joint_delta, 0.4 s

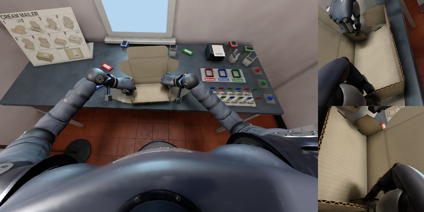R joints 15 28 -33 109 31 -57 -28, 517 -104 805, 38 -9 -92, 48 87 11, 0, tips 15 42 123, 16 53 125, 6 45 62, -10 43 56, -22 42 51. L joints 30 38 -43 104 66 -67 -36, 475 120 816, 6 2 -100, -26 97 0, 0, tips 15 -36 125, 17 -50 125, 6 -44 74, -10 -40 66, -21 -39 59. Torso joints 696. Base. Camera 109 -7 1385, 42 -5 -90, -12 -99 0

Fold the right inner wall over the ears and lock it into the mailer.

R502499499487503503497500t515528485i506475487m500500500r500500500l501500500 L517483498459529483488500t503477490i504520491m500500495r500500495l501500496 B500500500
